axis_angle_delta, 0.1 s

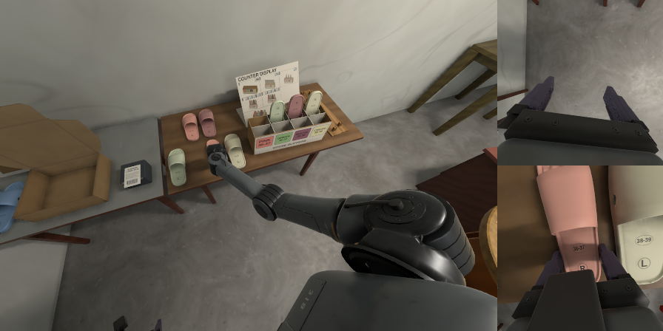R 655 -303 767, 27 -15 -95, -49 -87 0, 71. L 326 328 867, 35 14 -93, -48 -82 -30, 94. Base. Head -49 60. Camera 204 -50 1586, 33 -37 -87, -75 -66 0

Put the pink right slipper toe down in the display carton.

right position: 0.0 0.0 0.0; gripper: 5.6
left position: 0.0 0.0 0.0
base: 0.0 0.0 0.0
